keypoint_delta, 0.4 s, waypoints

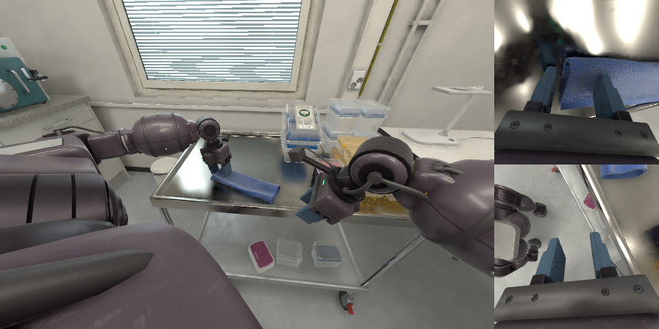R 138 303 242, -35 90 26, 44 -8 89, 36. L -99 395 489, 18 98 -10, 87 -20 -45, 52. Camera 1267, 0 60 80, 100 0 0

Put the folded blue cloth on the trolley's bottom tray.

R500500500 L487509507495495502544492476
